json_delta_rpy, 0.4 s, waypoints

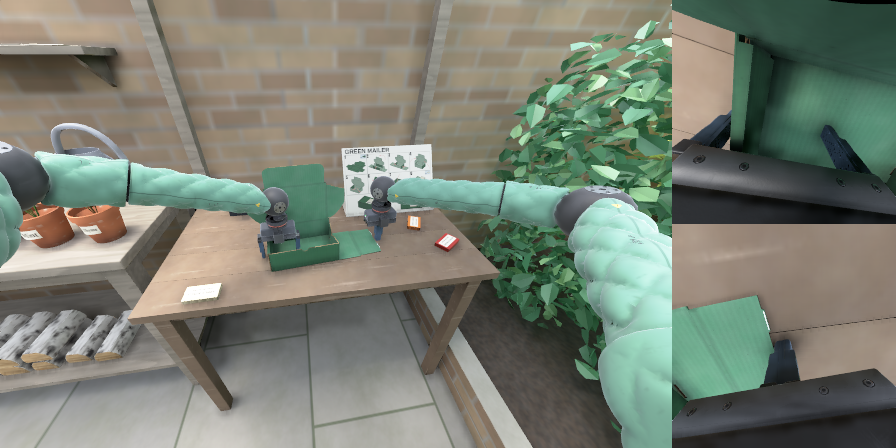R 850 -286 812, 0 -1 -100, 10 -99 1, 0. L 810 86 817, 1 4 -100, 10 -99 -4, 109. Base. Head -9 34. Camera 152 -15 1384, 81 -12 -57, -15 -99 0

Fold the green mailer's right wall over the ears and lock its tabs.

{"right": {"position": {"x": -1.1, "y": 11.9, "z": 6.6}, "rotation": {"roll": 1.6, "pitch": 0.0, "yaw": 0.0}}, "left": {"position": {"x": 0.1, "y": 0.5, "z": -2.6}, "rotation": {"roll": 0.7, "pitch": -0.2, "yaw": 0.1}, "grip": 1.00}, "head": {"pan": 0.1, "tilt": 0.0}}
